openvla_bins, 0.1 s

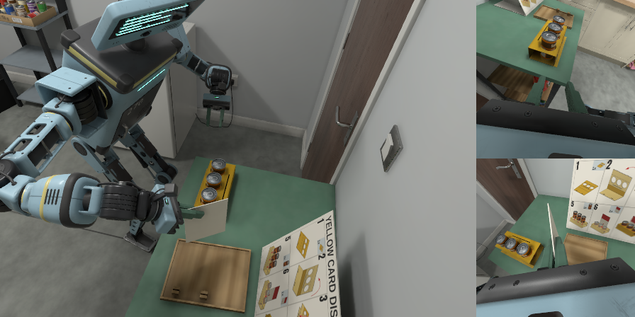R -103 140 778, 72 22 66, 37 68 -63, 2. L -97 -142 1232, -9 97 -21, -99 -10 -2, 40. Base. Camera 1723, 8 -70 -71

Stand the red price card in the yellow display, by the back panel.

132 119 137 129 118 118 7 128 128 128 128 128 128 93 128 128 128
